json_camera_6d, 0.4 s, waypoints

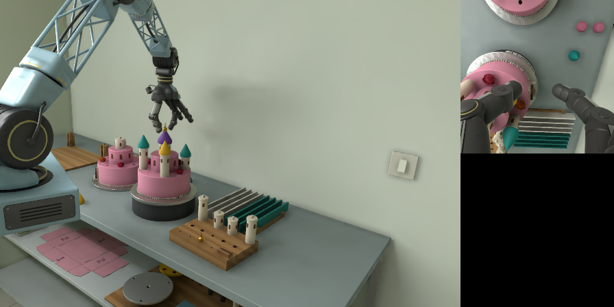R -269 -113 1562, -5 95 31, 59 -22 78, 42, tips 0 -34 176, 30 125 157, 0 32 178, -30 124 157. Base. Camera 658, 6 -95 -29
{"arm": {"position": [-0.269, -0.113, 1.562], "rotation": [-0.807, -0.223, 0.547, 0.588, -0.218, 0.779], "gripper": 0.042, "thumb": [0.000, -0.034, 0.176], "index": [0.030, 0.125, 0.157], "middle": [0.000, 0.032, 0.178], "ring": [-0.030, 0.124, 0.157]}, "base": [0.000, 0.000, 0.000]}

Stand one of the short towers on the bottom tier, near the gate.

{"arm": {"position": [-0.155, -0.084, 1.468], "rotation": [-0.861, -0.196, 0.469, 0.505, -0.234, 0.831], "gripper": 0.042, "thumb": [0.000, -0.034, 0.176], "index": [0.030, 0.125, 0.157], "middle": [0.000, 0.032, 0.178], "ring": [-0.030, 0.125, 0.157]}, "base": [0.000, 0.000, 0.000]}
